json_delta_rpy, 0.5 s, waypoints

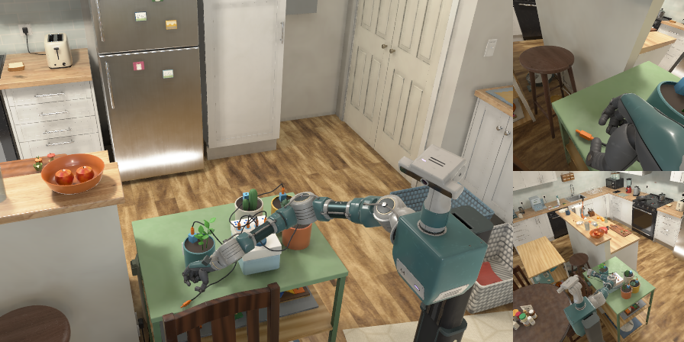R 697 -406 73, 36 22 -90, 50 -86 -1, 11, tips 17 28 106, 17 66 108, 6 43 74, -10 40 66, -22 39 60. Base. Camera 953 841 1374, -31 -79 -54, -93 36 2

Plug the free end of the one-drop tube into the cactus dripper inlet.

{"arm": {"position": {"x": 18.6, "y": -4.8, "z": -76.8}, "rotation": {"roll": -0.7, "pitch": -0.4, "yaw": -6.1}, "thumb": {"thumb_x": -0.5, "thumb_y": -0.4, "thumb_z": 0.3}, "index": {"index_x": -0.1, "index_y": -0.3, "index_z": 0.0}, "middle": {"middle_x": -0.3, "middle_y": 0.3, "middle_z": -0.5}, "ring": {"ring_x": -0.1, "ring_y": 0.0, "ring_z": 0.0}, "little": {"little_x": 0.1, "little_y": 0.6, "little_z": -0.1}}}
